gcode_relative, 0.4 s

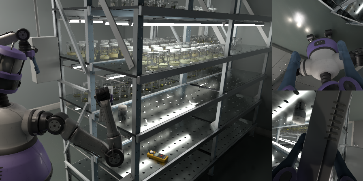R 275 -472 476, 86 5 -50, 0 99 10, 53. L 308 -18 644, 0 0 -100, 0 -100 0, 100. Camera -983 -637 934, 96 -1 -29, 0 -100 2

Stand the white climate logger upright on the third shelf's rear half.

T1 G91 G1 X-24.1 Y-96.5 Z-5.4 A-2.0 B-3.7 C-25.0 S35.1
